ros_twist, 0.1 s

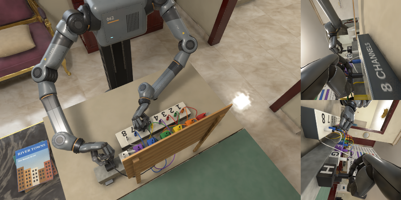R 676 -333 1015, 89 18 -41, -5 95 30, 0, tips 16 36 107, 24 53 109, 6 44 72, -13 40 64. L 579 -111 928, 91 1 -42, -15 94 -32, 0, tips 15 -38 107, 25 -54 109, 6 -44 70, -13 -41 62. Base. Camera 931 -297 1896, -44 26 -86, 47 88 3

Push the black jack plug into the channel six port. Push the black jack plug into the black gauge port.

right_twist: {linear: {x: 0.001, y: 0.006, z: -0.046}, angular: {x: 0.00, y: 0.00, z: 0.00}}
right_gripper: {position: 0.001}
right_thumb: {thumb_x: 0.000, thumb_y: 0.000, thumb_z: 0.000}
right_index: {index_x: 0.000, index_y: 0.000, index_z: 0.000}
right_middle: {middle_x: 0.000, middle_y: 0.000, middle_z: -0.010}
right_ring: {ring_x: 0.000, ring_y: 0.000, ring_z: 0.000}
left_twist: {linear: {x: 0.000, y: 0.000, z: 0.000}, angular: {x: 0.00, y: 0.00, z: 0.00}}
left_gripper: {position: 0.000}
left_thumb: {thumb_x: 0.000, thumb_y: 0.000, thumb_z: 0.000}
left_index: {index_x: 0.000, index_y: 0.000, index_z: 0.000}
left_middle: {middle_x: 0.000, middle_y: 0.000, middle_z: -0.010}
left_ring: {ring_x: -0.001, ring_y: 0.000, ring_z: -0.027}
cmd_vel: {linear: {x: 0.000, y: 0.000}, angular: {z: 0.00}}
